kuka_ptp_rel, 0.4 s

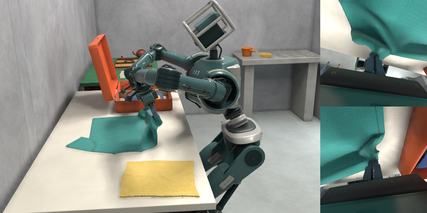R joints 108 43 -111 110 -62 88 60, 354 -177 63, -36 -2 -93, 3 -100 1, 4. L joints 116 39 -108 115 -52 84 77, 319 119 118, -34 -7 -94, 14 -99 2, 4. Torso joints 255. Base. Camera 370 1760 688, -4 -95 -31, -100 5 -3

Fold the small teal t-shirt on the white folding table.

R: PTP_REL {A1 -2.36, A2 -4.98, A3 0.57, A4 -11.77, A5 5.33, A6 6.59, A7 -6.34}
R: GRIP(3.9)
L: PTP_REL {A1 -1.99, A2 -5.25, A3 0.41, A4 -13.80, A5 2.35, A6 7.91, A7 -14.52}
L: GRIP(1.9)
SET_torso({t1 -1.0})
